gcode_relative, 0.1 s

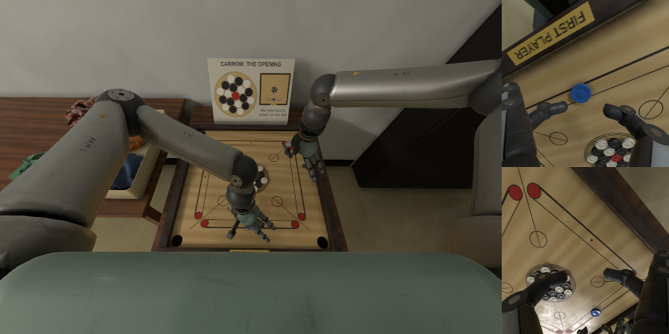R 506 -185 129, -1 0 -100, -72 -70 0, 50, tips 0 -34 130, 23 101 131, 0 33 132, -23 98 133. L 296 15 48, -2 -4 -100, 51 86 -5, 48, tips 0 34 130, 23 -97 134, 0 -32 132, -23 -98 133. Base. Head 0 57. Camera 125 -1 682, 54 0 -84, 0 -100 0

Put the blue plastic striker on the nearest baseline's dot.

T1 G91 G1 X0.0 Y0.0 Z0.0 A0.0 B0.0 C0.0 S50.4
T2 G91 G1 X3.4 Y9.3 Z18.8 A0.6 B-0.5 C0.0 S49.7
T2 M100 (index) 0.0 -0.9 -0.7
